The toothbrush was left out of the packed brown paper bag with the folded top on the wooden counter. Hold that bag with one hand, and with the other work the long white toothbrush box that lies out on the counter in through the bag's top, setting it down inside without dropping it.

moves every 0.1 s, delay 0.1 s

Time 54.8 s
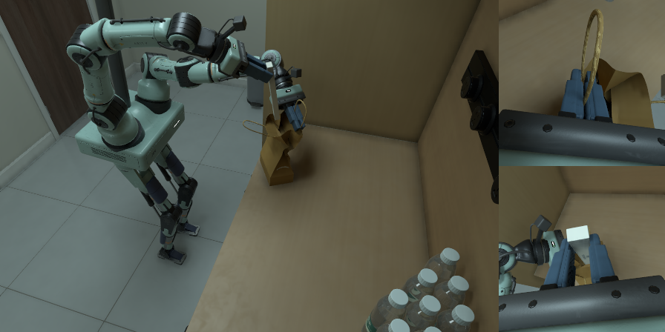C543 R514606445584553515511510401023e396594461 L540654452534554423408504461006e449641516

R508507502
hold
hold
hold
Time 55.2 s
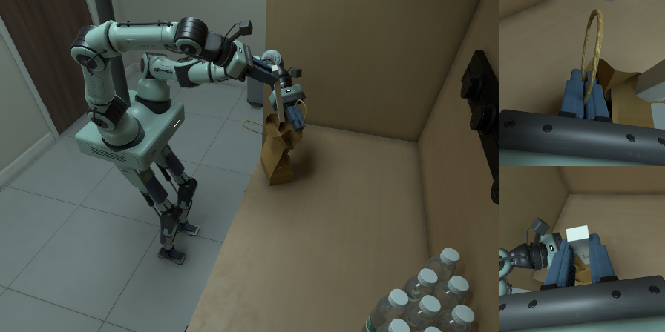C543 R517608446584552514510510401023e399595461 L540654452534554423408504461006e449641516

R501501501500499500500 L500499500
R502502501500499501500 L499497500501501499500
R503504502500497502500 L498495499501502498500
R503506502500496503500 L497493499501504497500
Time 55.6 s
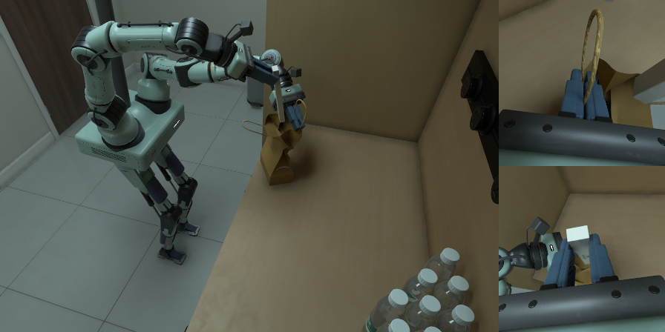C543 R517609446584553515511510401023e399595461 L539654452534555423408505462006e449641516

R504508503500495503500 L496492499501505497500
R505509503501495503500 L495491499501505496500
R505508504501495503500 L495491499502505496500
R504508503501496503500 L495491498501504496500
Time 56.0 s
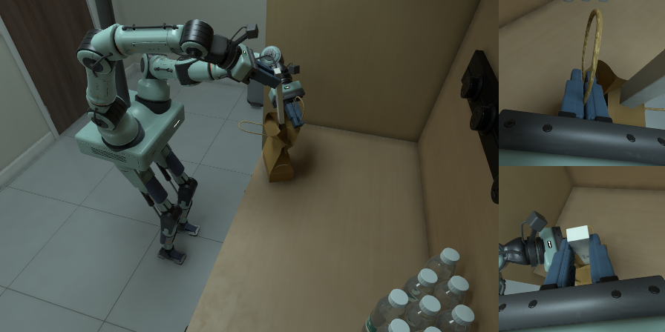C543 R519611447581556520516511402023e402596460 L538651452532554422406509467006e450640517

R503506502500497502500 L496493499501504497500
R502504501500498502500 L497495499
R502502501
L500499500
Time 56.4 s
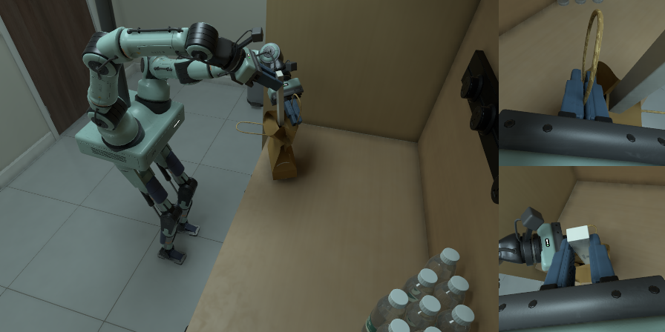C543 R520613448578558523520512403023e406598459 L537649451531554422405512471006e449638517

hold
hold
hold
hold
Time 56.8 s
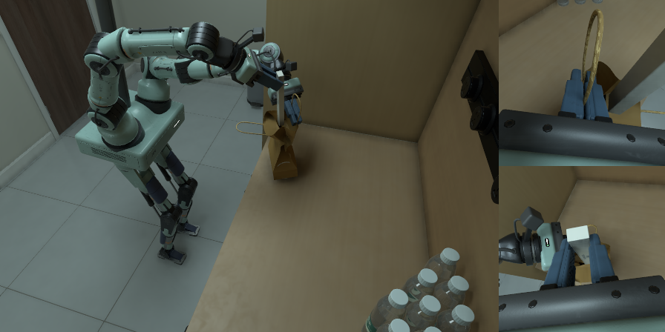C543 R520613448578558523520512403023e406598459 L537649451531554422405512471006e450638517

hold
hold
hold
hold
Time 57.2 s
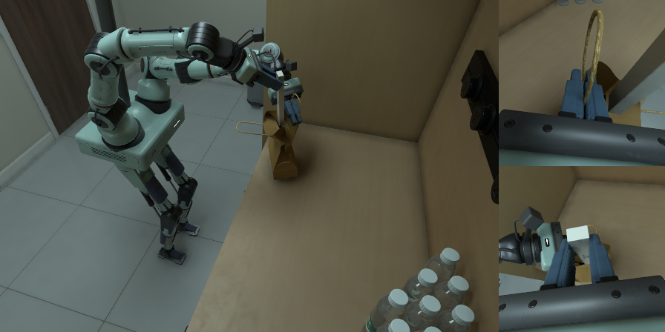C543 R520613448578558523520512403023e406598459 L537649451531554422405512471006e450638517

hold
R500502501
R502503502
R503505502
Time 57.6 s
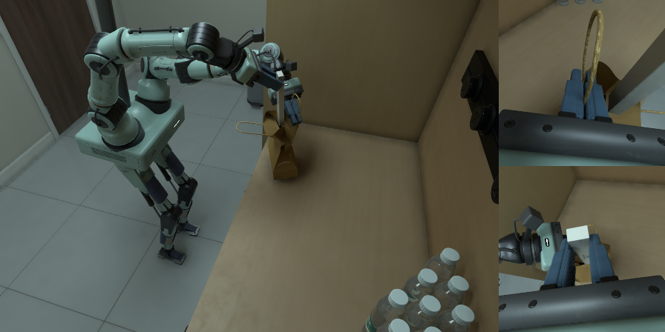C543 R520613448578558523520512403023e406598459 L537649451531554422405512471006e450638517

R503505502
R503506502
R503506503500501500500
R504506503
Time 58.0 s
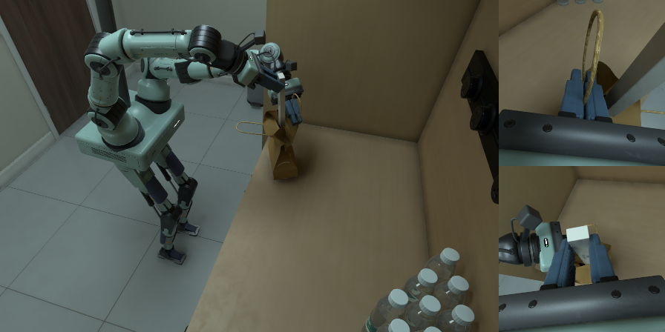C543 R521615449578558523520512403023e407598459 L537649451531554422405512471006e450638517

R504506503
R503506502
R503506502
R502506502
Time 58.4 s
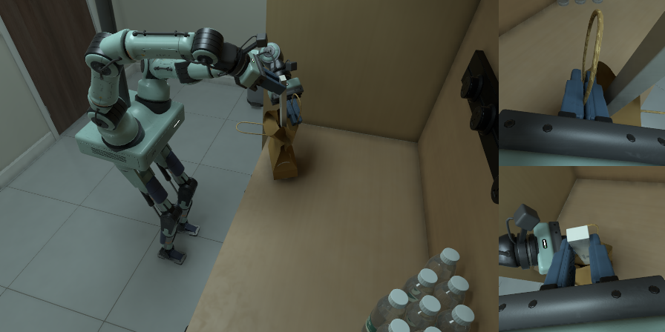C543 R522618450578558522519512403023e407599460 L537649451531554422405512471006e450638517

R502506502
R502507502500500501500
R501507501
R501508500499501501500
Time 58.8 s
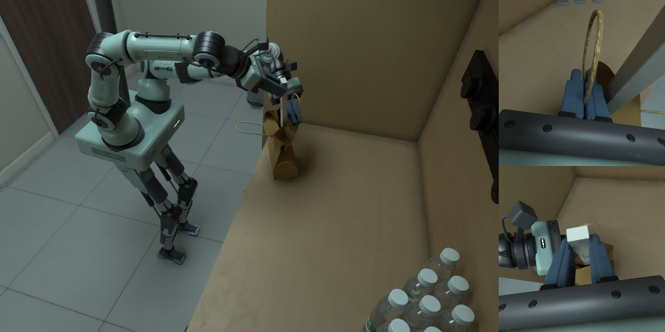C543 R523620451578559522519512403023e407599460 L537649451531554422405512471006e450638517

R501507500499501501500
R501507500
R500507501500500502500
R500508500500500503500
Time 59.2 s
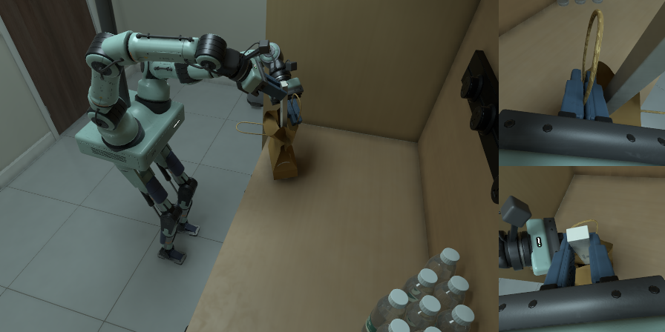C543 R524622451577560521518512402023e407599460 L537649451531554422405512471006e450638517

R500507499500500503500
R500507499499500503500
R500507499
R499507500500500502500
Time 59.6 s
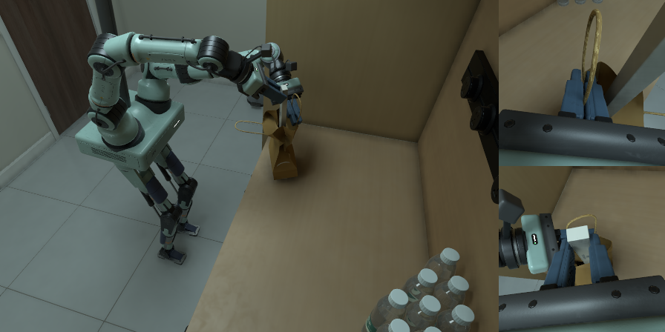C543 R524625451575563521517512402023e408599460 L537649451531554422405512471006e450638517

R499508500
R499508499501500502500
R500508499
R500507500
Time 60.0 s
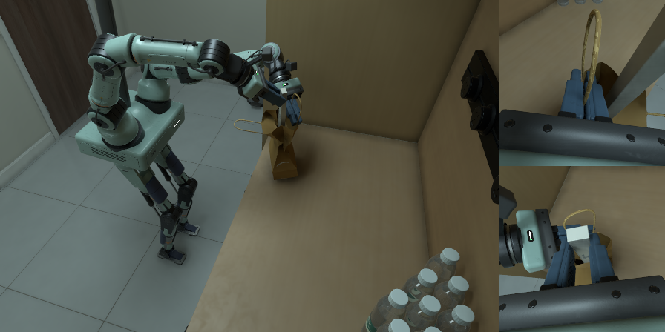C543 R523628451574564521517513402023e409599460 L537649451531554422405512471006e450638517

R500507500500500501500
R500507500
R500508499500500501500
R500508499
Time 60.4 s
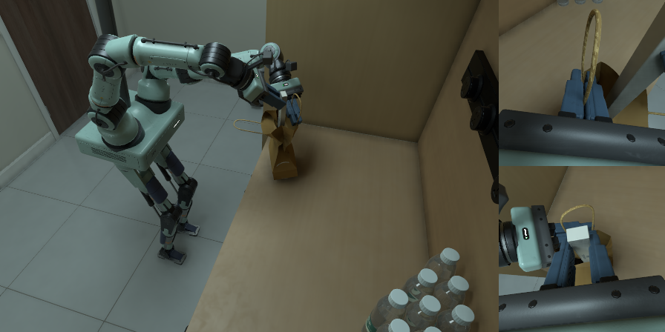C543 R523630451573564522517513402023e409600459 L537649451531554422405512471006e450638517

R500506500500500501500
hold
hold
hold
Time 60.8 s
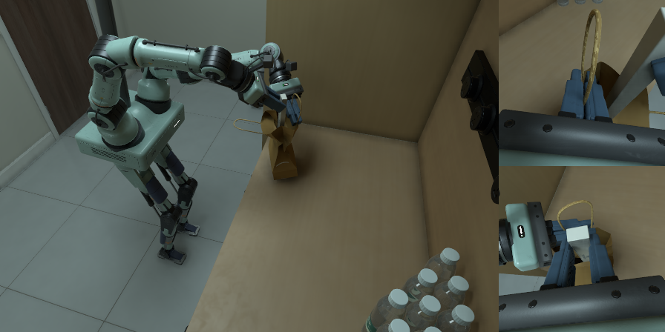C543 R523632450573565522517514402023e409600459 L537649451531554422405512471006e450638517

R500502500501500500500 L501500500
R500504500502499499500 L502501501
R500507501503499497500 L504501502499501500500
R501510502504499495500 L505502503
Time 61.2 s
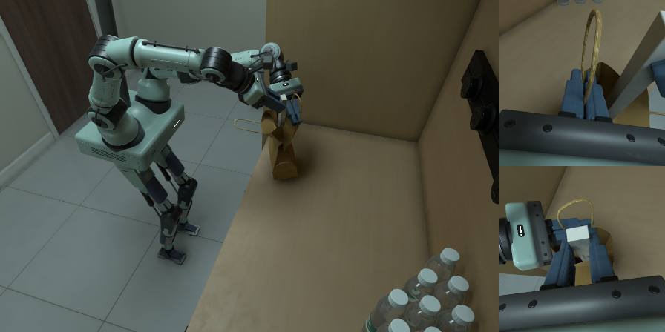C543 R523633451573564523518515403023e409600459 L537649451531554422405512471006e450638517

R501511503505499494500 L507502504498501500500
R501513503506499494500 L507502504498501501500
R501513503506498494500 L508503504498501501500
R501513503506498494500 L507503504498501501500
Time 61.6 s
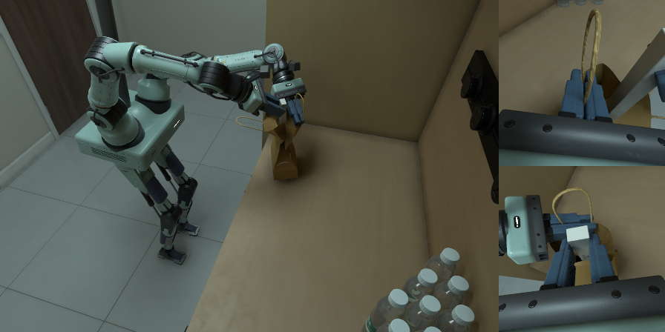C543 R524637452577557528520520404023e407600457 L539649453530552420405511472006e452639519

R502513505505498494500 L506503503498501501500
R503514506503499495500 L507503503498501501500
R504514507502499495500 L507503503498501501500
R505514508502499496500 L507504504498501500500
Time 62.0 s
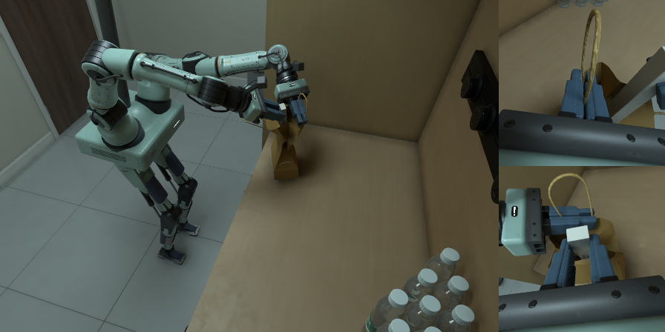C543 R524641453580551532523523405023e406601454 L541650454528551419404509473006e455640522

R505513507502499496500 L506504504498501500500
R504513507501499496500 L505503503498501500500
R503510505 L504503502498501501500
R502507504501500498500 L504502502
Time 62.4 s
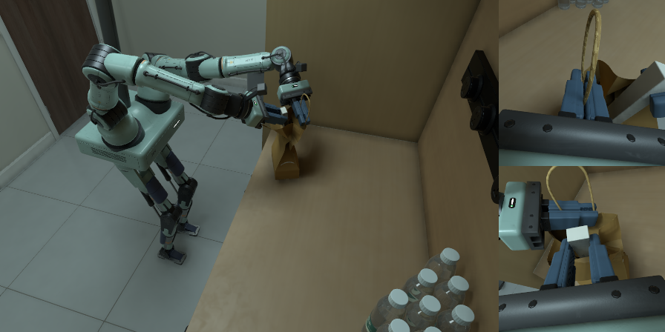C543 R526646456582546534525523406023e407603452 L544652455527549417404508474006e458641523

R501504502501500499500
hold
hold
hold
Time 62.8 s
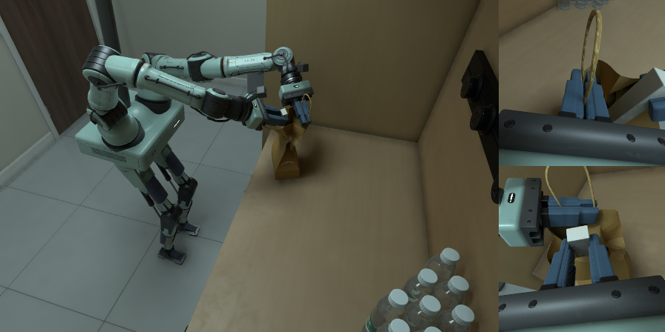C543 R526647456583544534526524406023e407604451 L544652455526548416404507474006e459641525

hold
R501502501500500499500
R502504501
R502506502501500498500
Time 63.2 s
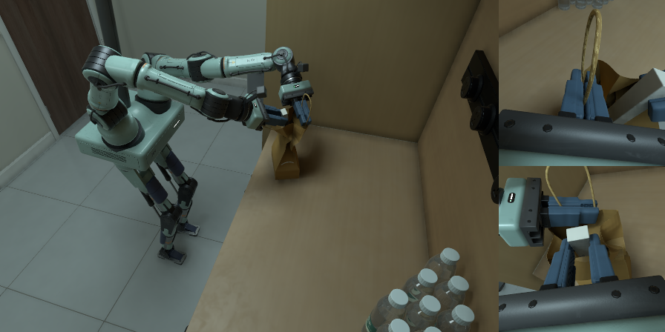C543 R527647456583544534526524406023e407604451 L544652455526548416404507474006e459641525

R502506501
R502507502501501498500
R502506502
R502507502501501498500
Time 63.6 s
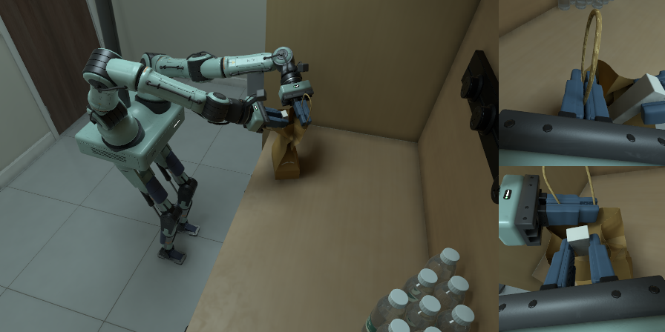C543 R527650457584542534526524406023e407605450 L545652455526548417404507474006e459641525

R502506501
R502507501
R502507502500500499500
R502507502
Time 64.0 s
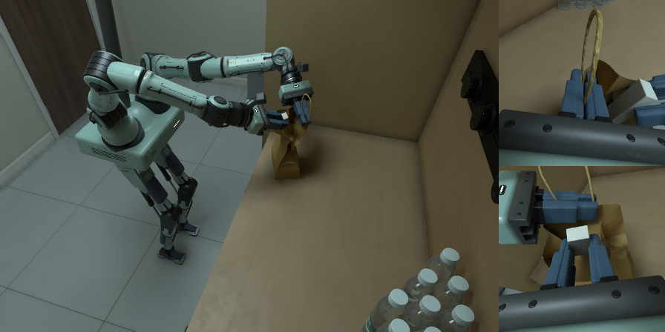C543 R528652458585540534526524407023e407606449 L544652455526548416404507474006e459641525

R502507503
R502506502
R503506503499501500500
R503506503
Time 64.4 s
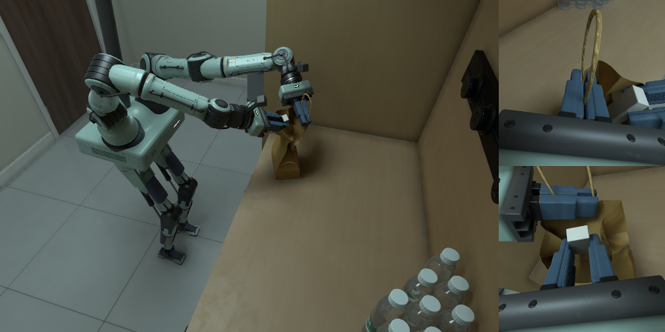C543 R529654458585540534526524407023e408607448 L544652455526548416404507474006e459641525

R503506503
R502507503499500501500
R502507503e503504497
R503507503499500501500
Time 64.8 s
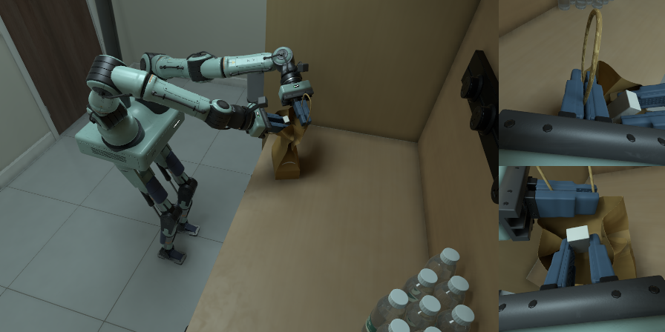C543 R529656459585541533525523406023e409608447 L544652455526548416404507474006e459641525

R503507502
R503506502499500501500
R502506502499500501500
R502507503
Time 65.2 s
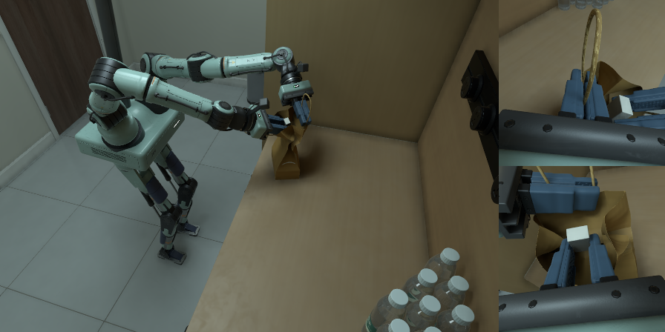C543 R530659460585542533525523406023e410609447 L544652455526548416404507474006e459641525

R502507503499500501500
R503508503499500502500
R503507503
R503508503499501502500
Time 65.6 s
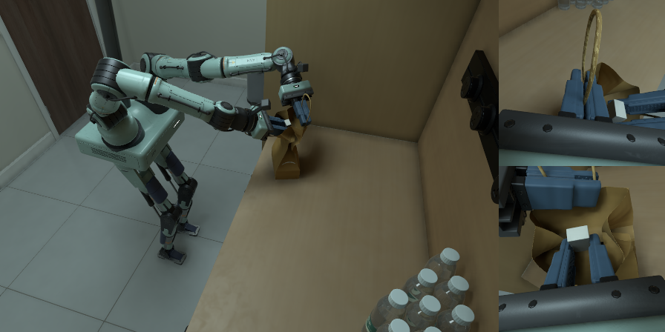C543 R531661461584544532525522406023e411609447 L544652455526548417404507474006e459641525

R500500500500500500500
R499498499
hold
hold
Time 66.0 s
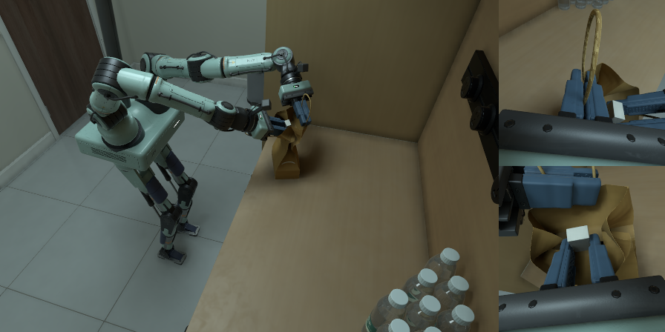C543 R531661461584544532524522406023e412609448 L544652455526548417404507474006e459641525

hold
hold
hold
hold
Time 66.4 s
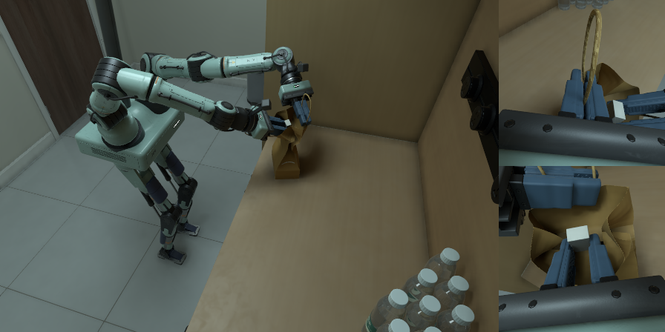C543 R531661461584544532525522406023e412609447 L544652455526548417404507474006e459641525

R501502500
R501504501
hold
R501503501500501500518
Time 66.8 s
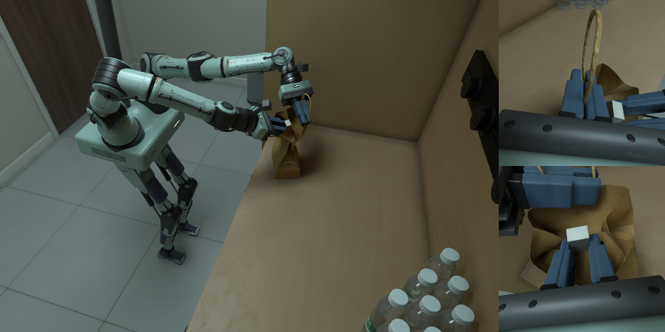C543 R531661461584544532525522406023e412609447 L544652455526548417404507474006e459641525

hold
hold
hold
R499502498499500501500
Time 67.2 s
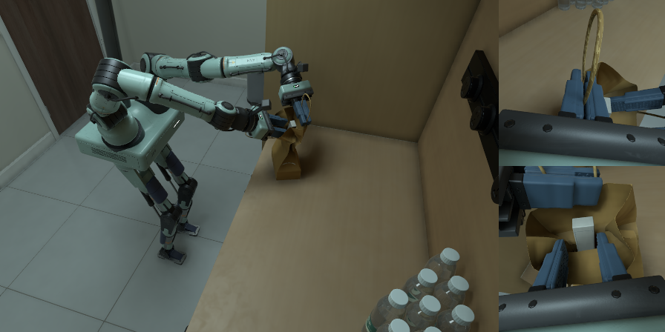C543 R531661462584544531524522405040e412610447 L544652455526548416404507474006e459641525

R498501498
R496499497
R494496497
R491492496
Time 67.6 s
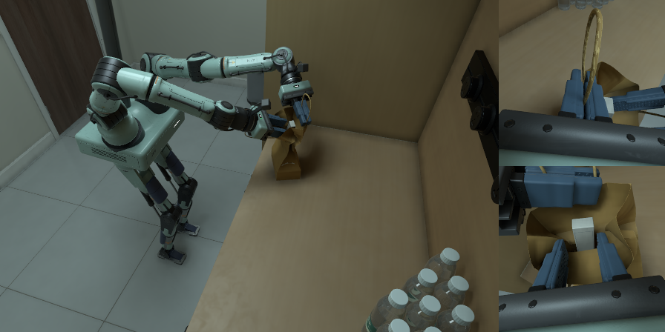C543 R531661462584544531524521405040e412609448 L544652455526548416404507474006e459641525

R489485496
R488479495500500500500
R488472493
R487468490
